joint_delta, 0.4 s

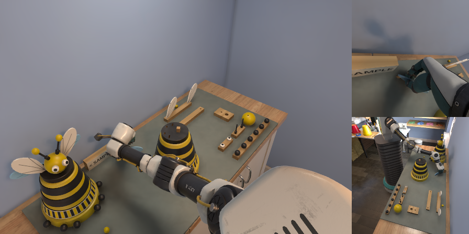R joints 30 47 37 10 -54 57, 383 -767 41, 3 0 -100, 15 -99 0, 0, tips 15 38 124, 24 53 126, 6 53 125, -10 41 57, -21 39 53. Torso joints 443. Base. Camera 125 81 928, 1 -77 -63, -100 -1 -1

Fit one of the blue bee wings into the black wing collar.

R476517552521465507501t502519493i498491496m500490495r499501499l500501499 B500500500
